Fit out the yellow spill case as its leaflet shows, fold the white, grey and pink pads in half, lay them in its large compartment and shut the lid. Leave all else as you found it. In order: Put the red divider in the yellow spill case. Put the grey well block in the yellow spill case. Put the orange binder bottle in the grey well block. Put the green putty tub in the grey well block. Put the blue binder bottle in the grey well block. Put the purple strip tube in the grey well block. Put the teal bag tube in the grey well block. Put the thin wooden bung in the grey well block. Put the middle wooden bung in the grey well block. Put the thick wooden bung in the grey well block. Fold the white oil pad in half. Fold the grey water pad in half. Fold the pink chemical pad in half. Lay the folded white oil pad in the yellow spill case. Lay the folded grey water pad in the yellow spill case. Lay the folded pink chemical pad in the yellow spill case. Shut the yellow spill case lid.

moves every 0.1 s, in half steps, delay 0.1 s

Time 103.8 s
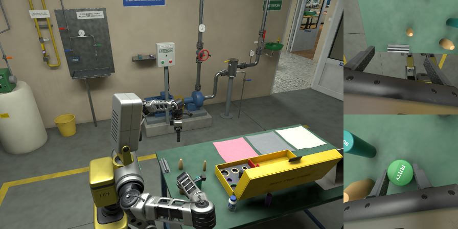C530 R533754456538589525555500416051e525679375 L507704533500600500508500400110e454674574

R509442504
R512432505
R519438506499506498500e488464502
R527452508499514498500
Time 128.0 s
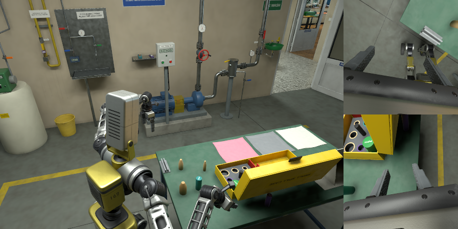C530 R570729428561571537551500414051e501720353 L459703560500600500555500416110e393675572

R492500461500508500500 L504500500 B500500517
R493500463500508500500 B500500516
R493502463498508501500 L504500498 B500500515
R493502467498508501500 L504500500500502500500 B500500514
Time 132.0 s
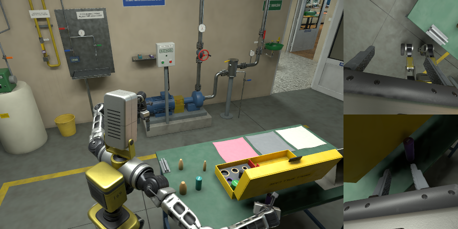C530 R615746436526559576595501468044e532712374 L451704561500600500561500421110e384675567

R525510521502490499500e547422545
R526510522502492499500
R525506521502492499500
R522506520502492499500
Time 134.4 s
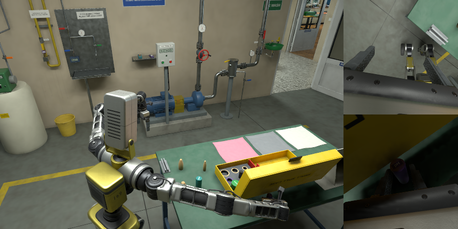C530 R628753452516558580598500480038e551698401 L451704561500600500561500421110e384675568

R500500500
hold
hold
hold
R492490486
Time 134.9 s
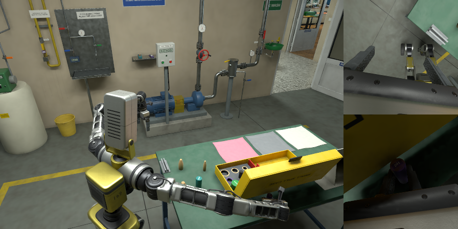C530 R628753451516558580598500480026e551698402 L451704561500600500561500421110e384675568

R485478472e481494453 Le500498500
R474470457501506502500e464494422
R463468449501510502500
R452468451500514500500
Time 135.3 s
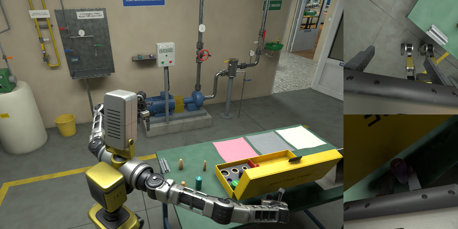C530 R624749445518558580597500477026e547697392 L451704561500600500561500421110e384675568

R446470452500516500500
R444472453500518500500
R444474456500518500500
R441474466500518500500
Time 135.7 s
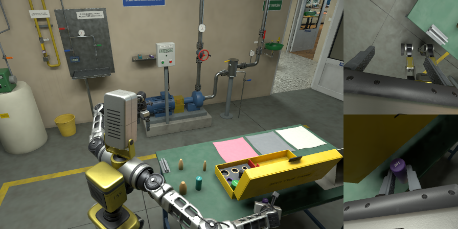C530 R613742434529557577594500465026e531701371 L451704561500600500561500421110e384675568

R437472477500516500500
R434472493500514500500
R431472504500512500500
R429472512501510502500
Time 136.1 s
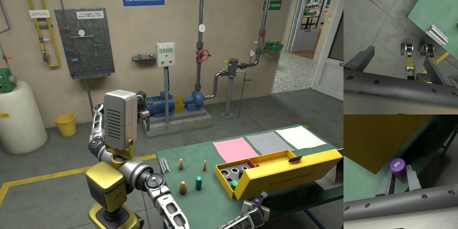C530 R599736430538557572589499454026e515702360 L451704561500600500561500421110e384675568

R430472513501510502500
R431474515501512502500e443478479
R435476519500512500500e449478482
R445480533500510500500
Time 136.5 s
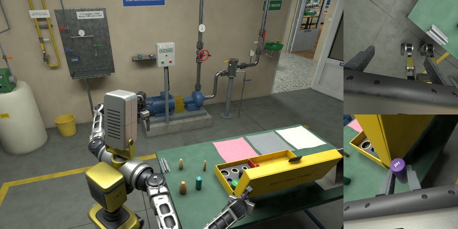C530 R584730433544558569584500446026e503698354 L451704561500600500561500421110e384675568

R457484546500508500500
R469492560501508502500
R476494573501506502500
R481496577501504502500e550484516
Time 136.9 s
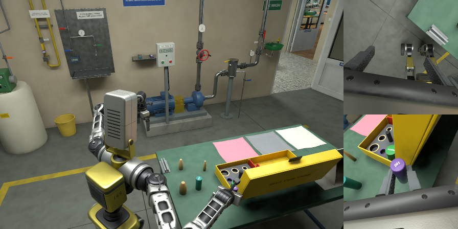C530 R576727443548558566581500441026e500690353 L451704561500600500561500421110e384675568

R481496577500506500500e560510522
R481494577502506499500
R482494576502508499500
R489496572500510500500
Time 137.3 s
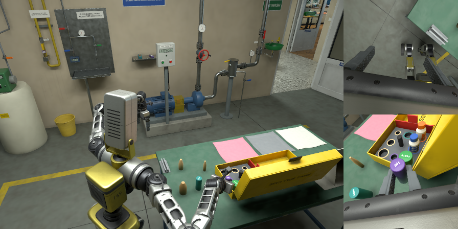C530 R571726460551557564579500438026e512689358 L451703561500600500561500421110e384675568

R498498567500512500500
R514502559500518500500
R531506552500528500500
R539508547502532499500
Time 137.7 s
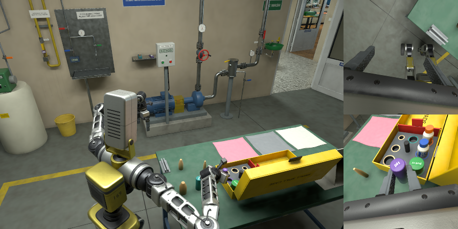C530 R572726473558558558571500430026e528694368 L451704561500600500561500421110e384675568

R541508546502532499500
R540510544500532500500
R540510544500532500500
R538516541500530500500
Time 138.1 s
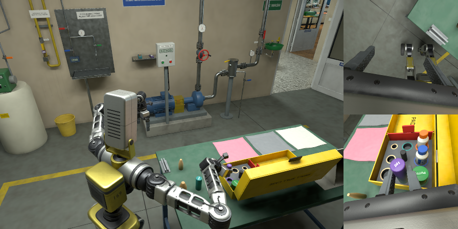C530 R581728483570557543552500415026e543697385 L451704561500600500561500421110e384675568

R533520535500526500500
R519526522500516500500
R507528508
R500518500
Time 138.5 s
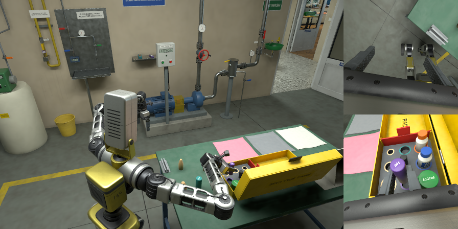C530 R586733490576557531538500408026e550700400 L451704562500600500561500421110e384675568

R500506500
hold
R500500500
hold
R500502500
R500506500
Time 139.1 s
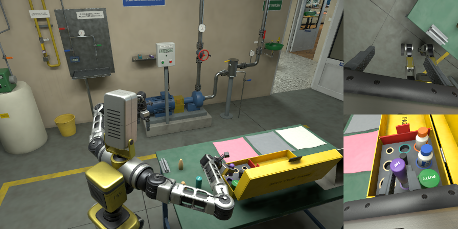C530 R587735490576557532538500408026e550701400 L451704561500600500561500421110e384675568

R500510500
R500512500
R500512500
R500510500
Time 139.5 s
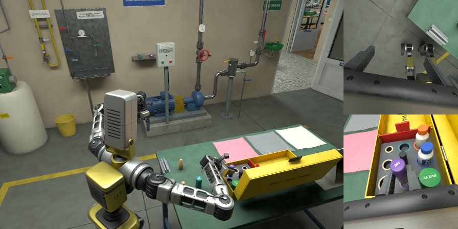C530 R587737490576557531538500408026e550702400 L451704561500600500561500421110e384675568

R500510500
R500512500
R500512500
R500512500
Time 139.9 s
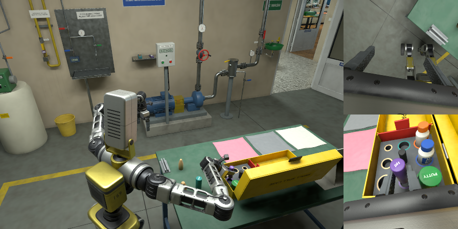C530 R587739490576557532538500408026e550702400 L451704561500600500561500421110e384675568

R500512500
R500512500
R500510500
R500510500
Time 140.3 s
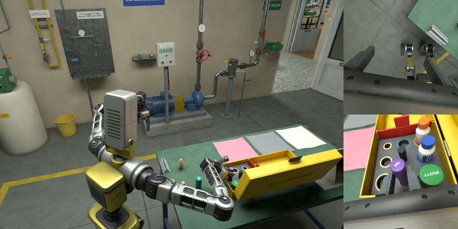C530 R587742490576557532539500408026e550703401 L451704561500600500561500421110e384675568

R500512500
R500512500
R500512500
R500512500
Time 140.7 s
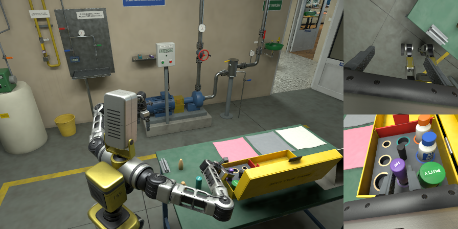C530 R587744490576557532538500408026e550704401 L451704561500600500561500421110e384675568

R500512500
R500510500
R500510500
R499512498
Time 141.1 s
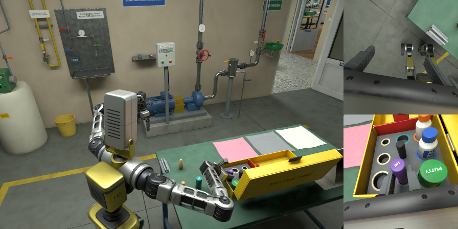C530 R587747490576557532538500408026e550705401 L451704561500600500561500421110e384675568

R499512498
R500512500
R500512500
R500512500e502496504
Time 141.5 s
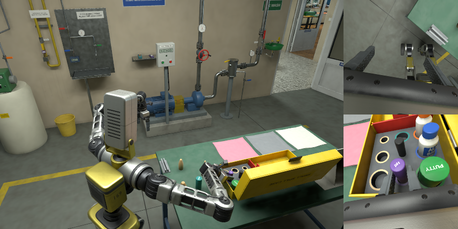C530 R587749490576557532538500408026e550705401 L451704561500600500561500421110e384675568

R500512500
R500512500
R500514500
R500502500
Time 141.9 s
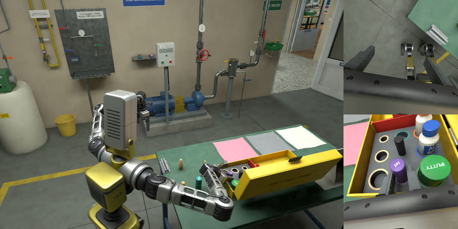C530 R586750490576556532538500408026e550705402 L451703561500600500561500421110e384675568

hold
hold
hold
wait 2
R500502500500500500510
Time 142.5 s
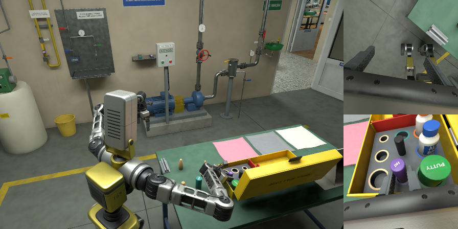C530 R587750490576557532538500408026e550705402 L451704561500600500561500421110e384675568

hold
hold
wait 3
R500492500
R495476498
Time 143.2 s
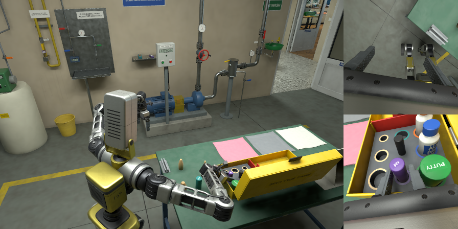C530 R586750490576557532538500408036e550705402 L451704561500600500561500421110e384675568

R488458495
R481442494498500501500
R471442493497502506506
R457454492493502517500
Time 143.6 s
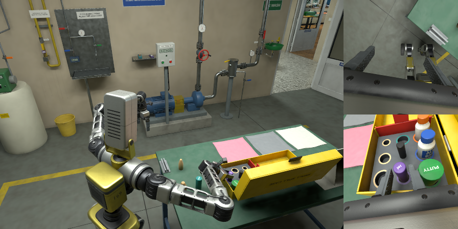C530 R584742489576557531539500408036e550703400 L451704561500600500561500421110e384675568

R444470490489502526506
R435478490489502529500
R431482490489502529503
R427490492490502528500
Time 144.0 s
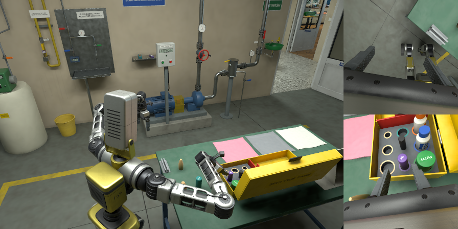C530 R573734487566571526537500407048e551700401 L451704561500600500561500421110e384675568

R424500489491502525500
R419510490492502523500e507492521
R417514491491502521504e508490527
R416514489492502518500
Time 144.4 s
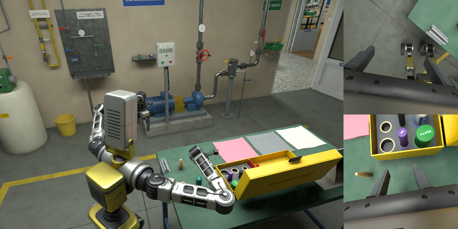C530 R557734484552583521536501407051e552698405 L451704561500600500561500421110e384675568

R424514489493502517500
R441512492494502515500
R461508496496500509500
R483504498498500505500
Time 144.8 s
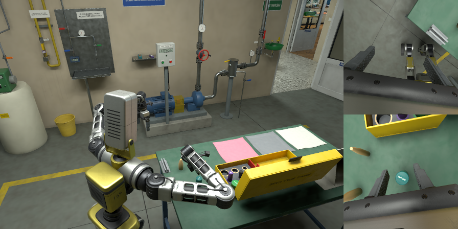C530 R541736482542590515535500406055e553698411 L451704561500600500561500421110e384675568

R496500500
hold
hold
R500512500
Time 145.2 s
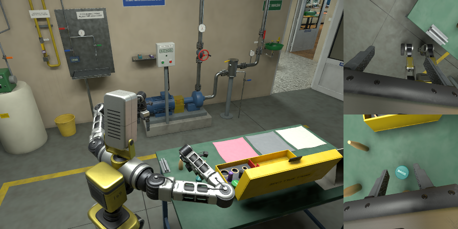C530 R539737482540591515535500406055e553698412 L451704561500600500561500421110e384675568

R500524500500500500497
R500534500
R500542500
R500546500
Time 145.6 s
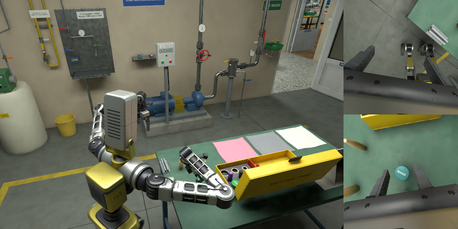C530 R539741482540591515535500406052e553699412 L451704561500600500561500421110e384675568

R499546498500500500496
R499536498
R500524500
R500512500
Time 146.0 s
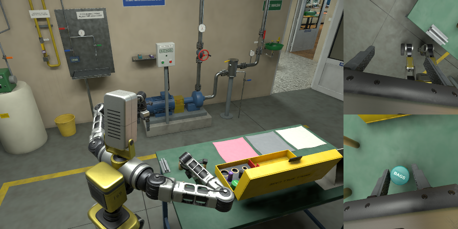C530 R539750481540591515535500406048e553703411 L451704561500600500561500421110e384675568

hold
hold
R500500500500500500460
R500500500500500500460
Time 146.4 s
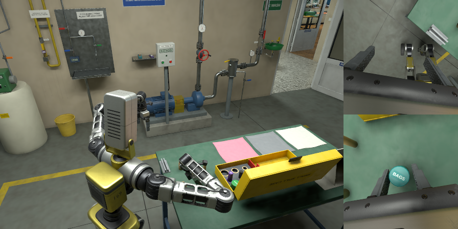C530 R539752481540591515535500406048e553704411 L451704561500600500561500421110e384675568

R500500500500500500465
hold
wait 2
R503482501
R508462502
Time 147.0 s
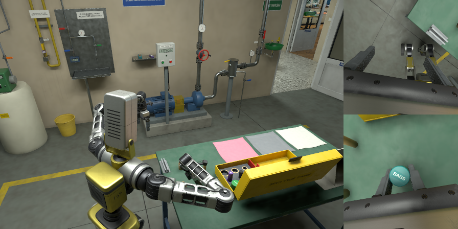C530 R539752482540591515535500406035e553704411 L451704561500600500561500421110e384675568

R516444505
R523434505
R535436510
R548446512
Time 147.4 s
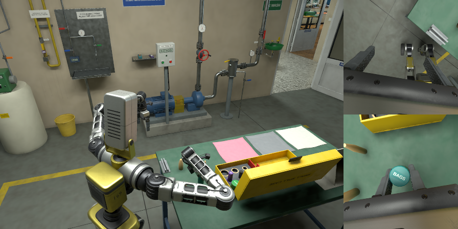C530 R543739483539591515535500406035e553700411 L451704561500600500561500421110e384675568

R559456516
R566462516e502484499
R567464518e499486503
R570466519e501488506
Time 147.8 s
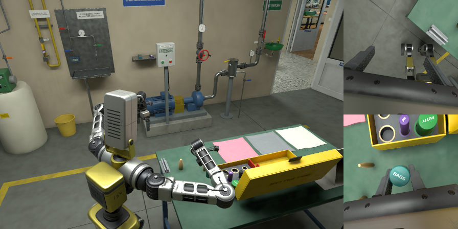C530 R555730486539591515535500406035e553696410 L451703561500600500561500421110e384675568

R571472518e501490511
R572478515499504498500
R574488514499506498500
R578496514502506499500
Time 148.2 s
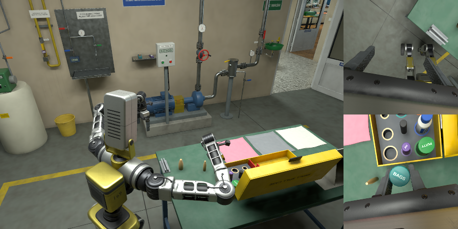C530 R571725490540591513533499406035e553694413 L451704561500600500561500421110e384675568

R579500511502508499500
R579500511502508499500
R577500512499508498500
R577500512499508498500
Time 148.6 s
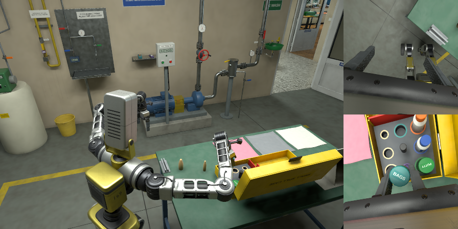C530 R588724493540591512528500404035e554694417 L451704561500600500561500421110e384675568

R577500512502508499500
R579500511502506499500
R580500513501506497500
R578502514501508497500
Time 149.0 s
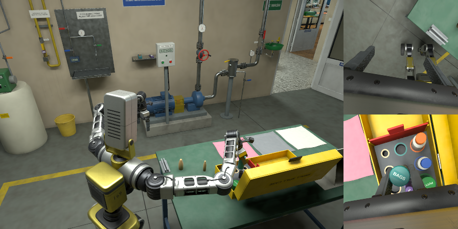C530 R604725495540591510523500403035e554694425 L451704561500600500561500421110e384675568

R571510513499508498500
R563520511499506498500
R547540511
R531558506
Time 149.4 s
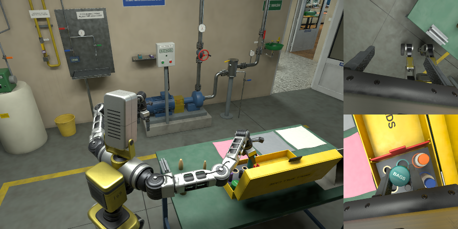C530 R619728498541591507518500402035e553693437 L451704561500600500561500421110e384675568

R515558503502500499500
R505542502
R499520503
R498506501
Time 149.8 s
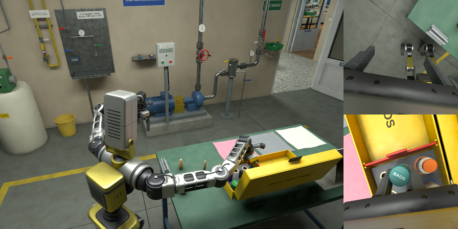C530 R622738499542591508518500402035e553697439 L451704561500600500561500421110e384675568

hold
hold
R500502500
R500504500
R500508500
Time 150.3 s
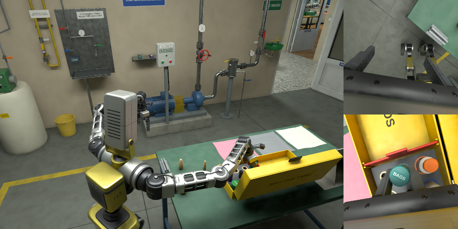C530 R622739499542591508518500402035e553698439 L451704561500600500561500421110e384675568

R500510500
R500512500
R499512498
R499512498
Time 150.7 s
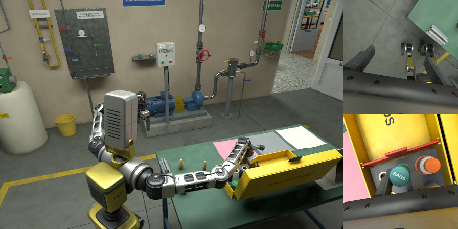C530 R622741499542591508518500402035e553698439 L451704561500600500561500421110e384675568

R500510500
R501510502
R501510502
R500512500
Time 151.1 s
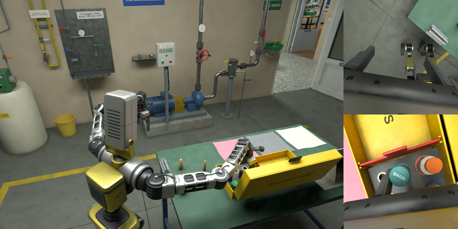C530 R622743499542591508518500402035e553700439 L451704561500600500561500421110e384675568

R499512498
R499512498
R500512500
R500512500
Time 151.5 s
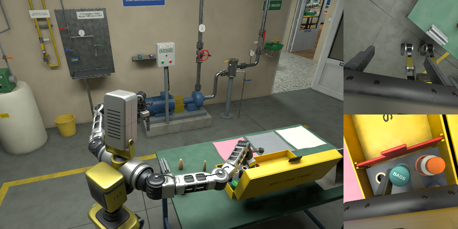C530 R622746499542591508518500402035e553701438 L451704561500600500561500421110e384675568

R500510500
R500510500
R500510500
R498512501
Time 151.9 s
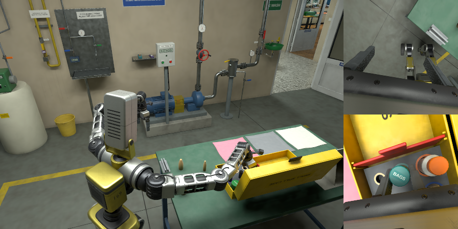C530 R622748499542591508518500402035e553702438 L451704561500600500561500421110e384675568

R500512500
R500514500
R500502500500500500500
hold
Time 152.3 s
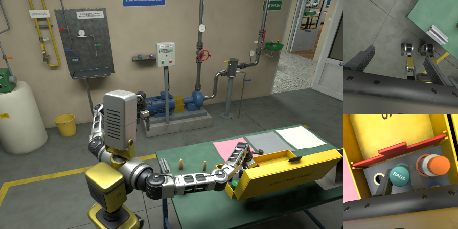C530 R622749499542590508518500402035e553702439 L451704561500600500561500421110e384675568

hold
hold
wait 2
R500502500498500501510
R500502500499500503509
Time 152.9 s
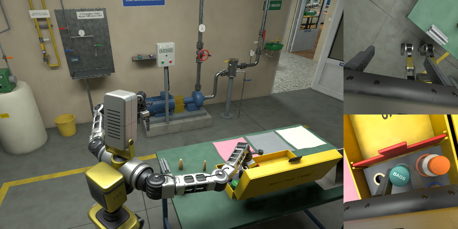C530 R622749499542590508518500402035e553702438 L451704561500600500561500421110e384675568

hold
hold
hold
R500488500
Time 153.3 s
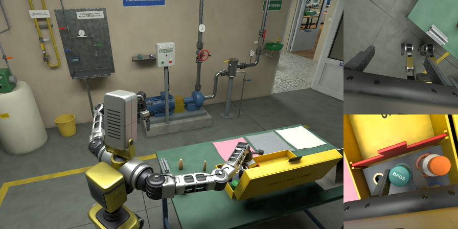C530 R622749499541591508518500402044e553702439 L451704561500600500561500421110e384675568

R497470499
R494452501
R488440502
R473446508500498500500
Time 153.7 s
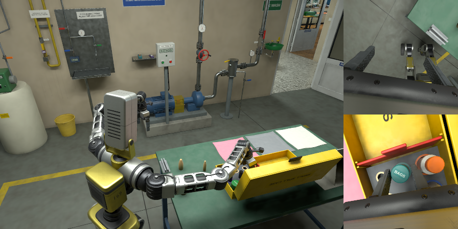C530 R621743499541591508518500402044e553700438 L451704561500600500561500421110e384675568

R455462518500494500500
R441478526500490500500
R433488528500490500500
R428494531500488500500
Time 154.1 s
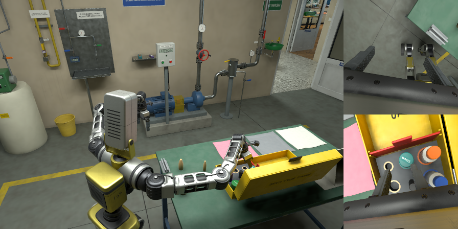C530 R612735502541591510522500403044e554697435 L451704561500600500561500421110e384675568

R426496531500488500500
R426498527500488500500
R425502525500490500500
R425506521498490501500
